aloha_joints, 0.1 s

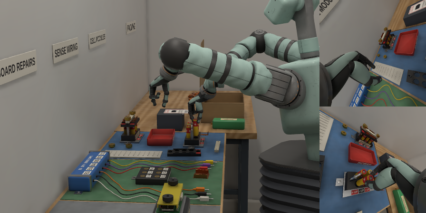R joints 114 36 -99 104 90 -89 138, 526 -8 101, 0 0 -100, 98 -19 0, 6, tips 13 26 104, 13 51 105, 5 38 53. L joints 112 77 -91 117 93 -77 94, 541 201 202, 0 0 -100, -100 0 0, 16, tips 12 -19 104, 13 -59 105, 5 -36 62. Torso joints 188. Base. Camera -609 1670 588, 60 -77 -21, -79 -61 -2
[1.961, 1.338, -1.593, 2.049, 1.625, -1.346, 1.645, 0.20, 0.012, -0.019, 0.104, 0.013, -0.059, 0.105, 0.005, -0.036, 0.062, 1.984, 0.622, -1.731, 1.819, 1.565, -1.561, 2.406, 0.08, 0.013, 0.026, 0.104, 0.013, 0.051, 0.105, 0.005, 0.038, 0.053, 0.188, 0.000, 0.000, 0.000]

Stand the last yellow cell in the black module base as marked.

[1.960, 1.338, -1.593, 2.048, 1.625, -1.344, 1.644, 0.20, 0.013, -0.020, 0.104, 0.013, -0.058, 0.105, 0.005, -0.036, 0.062, 1.977, 0.619, -1.733, 1.818, 1.556, -1.559, 2.409, 0.00, 0.014, 0.038, 0.100, 0.015, 0.040, 0.101, 0.005, 0.038, 0.053, 0.188, 0.000, 0.000, 0.000]
